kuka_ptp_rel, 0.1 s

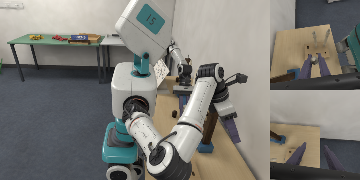R joints 140 72 -95 123 -78 101 56, 401 -320 517, 50 -4 -87, -8 -100 0, 65. L joints 116 39 -105 127 -68 50 -8, 329 3 346, -1 -49 -87, -100 -1 1, 22. Torso joints 387. Base. Camera 37 -810 958, 1 87 -49, 100 1 3

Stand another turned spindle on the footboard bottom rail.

L: PTP_REL {A1 -0.21, A2 2.22, A3 0.94, A4 -2.22, A5 2.17, A6 2.89, A7 -4.11}
L: GRIP(1.4)
